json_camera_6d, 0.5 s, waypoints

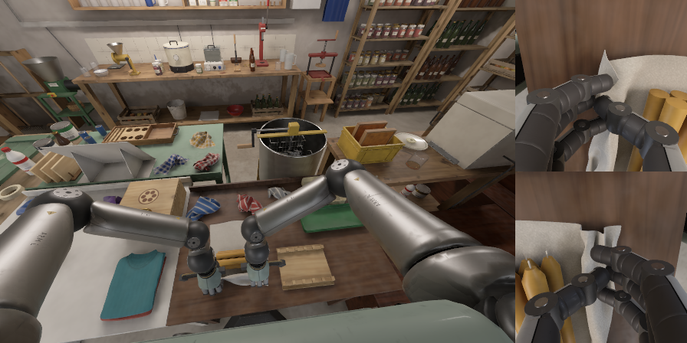R 3 409 671, 3 74 67, 12 66 -74, 0, tips 0 -1 141, 23 0 144, 0 11 148, -23 1 145. L -161 425 655, 1 74 67, -11 -66 74, 0, tips 0 2 142, 23 1 143, 0 -13 148, -23 2 142. Base. Camera 816, 0 -69 -73
{"right": {"position": [0.003, 0.409, 0.671], "rotation": [0.992, -0.100, 0.073, 0.121, 0.662, -0.740], "gripper": 0.000, "thumb": [0.000, -0.001, 0.141], "index": [0.023, 0.000, 0.144], "middle": [0.000, 0.011, 0.148], "ring": [-0.023, 0.001, 0.145]}, "left": {"position": [-0.161, 0.425, 0.655], "rotation": [-0.994, 0.080, -0.076, -0.111, -0.663, 0.740], "gripper": 0.000, "thumb": [0.000, 0.002, 0.142], "index": [0.023, 0.001, 0.143], "middle": [0.000, -0.013, 0.148], "ring": [-0.023, 0.002, 0.142]}, "base": [0.000, 0.000, 0.000]}

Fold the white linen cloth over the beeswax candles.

{"right": {"position": [0.006, 0.417, 0.665], "rotation": [0.992, -0.096, 0.078, 0.122, 0.669, -0.734], "gripper": 0.028, "thumb": [0.000, -0.024, 0.145], "index": [0.023, 0.021, 0.147], "middle": [0.000, 0.021, 0.148], "ring": [-0.023, 0.021, 0.147]}, "left": {"position": [-0.161, 0.425, 0.655], "rotation": [-0.994, 0.080, -0.076, -0.111, -0.663, 0.740], "gripper": 0.000, "thumb": [0.000, -0.008, 0.136], "index": [0.023, 0.001, 0.143], "middle": [0.000, 0.003, 0.142], "ring": [-0.023, 0.002, 0.142]}, "base": [0.000, 0.000, 0.000]}
